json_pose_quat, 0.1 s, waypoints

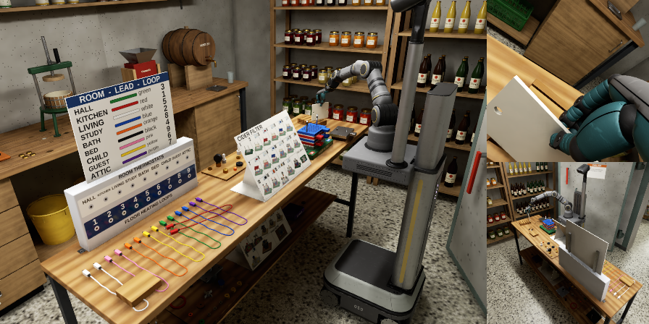R 545 -331 142, 1 8 -100, 96 -29 -1, 0, tips 13 34 103, 17 44 105, 2 44 105. Base. Camera -398 1676 823, 55 -71 -44, -80 -60 -4
{"arm": {"position": [0.545, -0.331, 0.142], "rotation": [0.027, -0.802, -0.596, -0.027], "gripper": 0.000, "thumb": [0.013, 0.034, 0.103], "index": [0.017, 0.044, 0.105], "middle": [0.002, 0.044, 0.105]}, "base": [0.000, 0.000, 0.000]}

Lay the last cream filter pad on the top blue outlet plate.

{"arm": {"position": [0.534, -0.316, 0.177], "rotation": [0.168, -0.890, -0.387, -0.170], "gripper": 0.001, "thumb": [0.017, 0.059, 0.090], "index": [0.016, 0.028, 0.096], "middle": [0.004, 0.037, 0.101]}, "base": [0.000, -0.001, 0.000]}
